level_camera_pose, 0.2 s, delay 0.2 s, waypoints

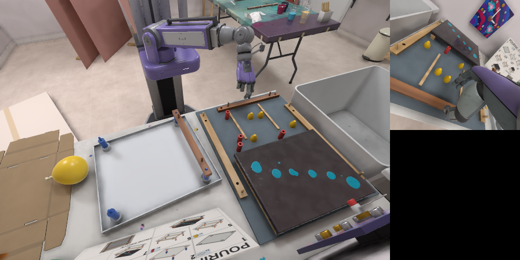R 215 537 679, -2 100 7, 14 7 -99, 49, tips 15 15 122, 23 79 123, 7 80 123, -9 32 79, -18 32 70. Base. Camera 639, -2 76 64, 100 3 0
R554634420498600507514507401049t500500500i500500500m500500500r500500500l500500500 B500500500

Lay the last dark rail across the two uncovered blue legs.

R563641425498600508531508405049m500501500r500500499l500500501
